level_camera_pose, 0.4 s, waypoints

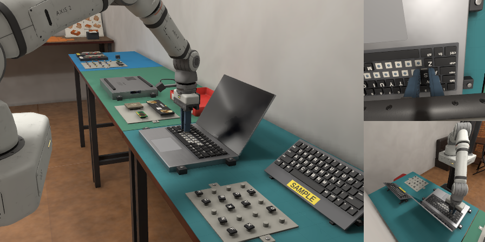R 16 418 1170, 0 100 -1, -37 1 93, 15. Base. Camera 1256, 0 32 95, 100 -1 0
R504605542500600499463501593015 B500500500

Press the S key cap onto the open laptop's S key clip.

R504606542500600499463501593025 B501500500
